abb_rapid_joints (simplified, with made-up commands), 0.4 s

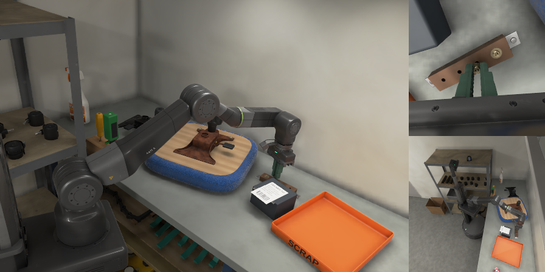R joints -3 69 29 0 81 4, 798 -31 984, 0 0 -100, 3 100 0, 9. Torso joints 533. Base. Camera -21 -822 1711, 45 76 -47, 88 -46 9
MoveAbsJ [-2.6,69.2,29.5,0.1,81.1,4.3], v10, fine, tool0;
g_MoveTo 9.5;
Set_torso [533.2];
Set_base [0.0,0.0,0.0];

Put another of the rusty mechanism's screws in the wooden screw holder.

MoveAbsJ [-2.7,69.5,29.8,0.1,80.4,4.3], v20, fine, tool0;
g_MoveTo 6.6;
Set_base [-0.1,0.0,0.0];
